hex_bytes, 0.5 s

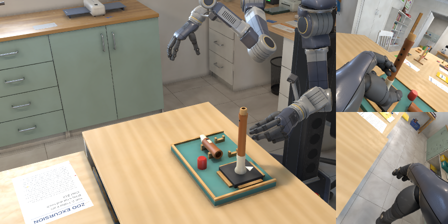R 41 574 1582, 0 100 0, -93 0 -37, 96, tips 15 -12 123, 21 106 124, 4 106 125, -13 107 122, -28 104 102. L 232 640 1054, -91 41 3, 13 22 97, 42, tips 15 -18 124, 24 -76 126, 6 -75 125, -10 -40 66, -22 -39 59. Base. Camera 1585, -3 47 88, 100 5 0

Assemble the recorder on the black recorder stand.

8008008008008008000008008008008008008008008008008008008008008008008549218FD565523A65900800800800800800800800800800800800800800800800800800800
